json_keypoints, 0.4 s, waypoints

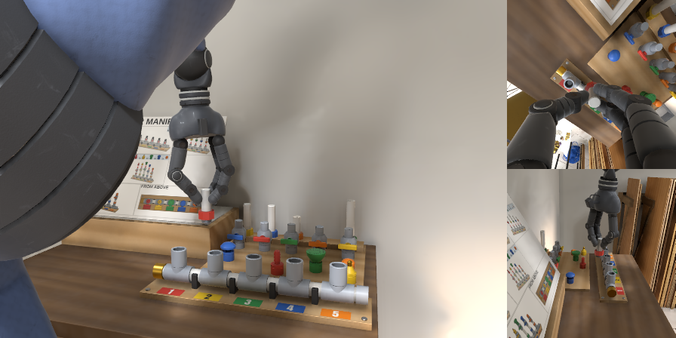R 584 18 1010, 5 -4 -100, 80 -59 7, 5, tips 0 -15 176, 15 12 177, -15 15 178. Camera -35 -471 1168, 85 51 -14, 51 -86 -1
{"arm": {"points": [577.4, 23.4, 1129.5, 573.4, 26.0, 1008.9, 593.8, 10.9, 1010.6], "thumb": [0.0, -14.6, 175.8], "index": [15.2, 11.7, 176.7], "middle": [-15.2, 14.9, 178.1]}}

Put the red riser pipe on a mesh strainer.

{"arm": {"points": [522.0, 47.0, 1107.7, 519.0, 46.6, 987.3, 538.5, 42.6, 988.5], "thumb": [0.0, 1.8, 168.7], "index": [15.2, 0.9, 171.9], "middle": [-15.2, -1.1, 171.9]}}
